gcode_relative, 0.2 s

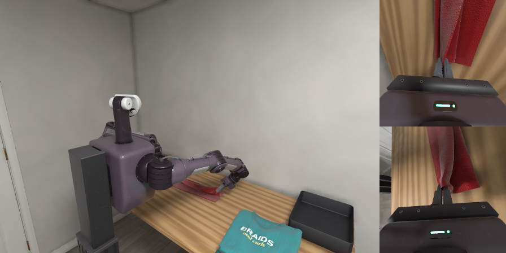R 606 -150 63, -35 60 -72, 89 -1 -45, 3. L 568 355 66, 34 3 -94, -94 -11 -34, 3. Base. Camera -375 -772 779, 73 64 -24, 66 -75 0

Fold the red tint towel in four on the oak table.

T1 G91 G1 X-4.5 Y-0.7 Z-4.3 A-1.9 B1.7 C-0.6 S0.0
T2 G91 G1 X-9.5 Y-1.4 Z-5.1 A0.4 B-2.4 C-0.1 S0.0
